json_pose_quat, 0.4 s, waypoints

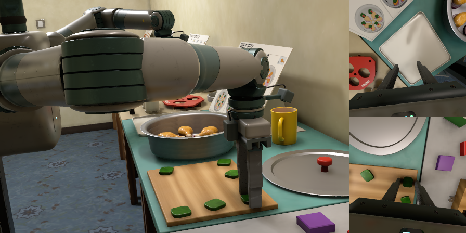R 521 -419 25, 0 0 -100, -5 -100 0, 52. L 500 346 113, 0 0 -100, -51 -86 0, 64. Base. Camera 243 -1159 391, 17 96 -24, 98 -20 -7
{"right": {"position": [0.521, -0.419, 0.025], "rotation": [0.001, 1.000, -0.026, 0.000], "gripper": 0.052}, "left": {"position": [0.500, 0.346, 0.113], "rotation": [0.000, 0.965, -0.262, 0.000], "gripper": 0.064}, "base": [0.000, 0.000, 0.000]}

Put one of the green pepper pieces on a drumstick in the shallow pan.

{"right": {"position": [0.521, -0.419, 0.026], "rotation": [0.000, 1.000, -0.026, 0.000], "gripper": 0.031}, "left": {"rotation": [-0.001, 0.965, -0.263, 0.000]}}
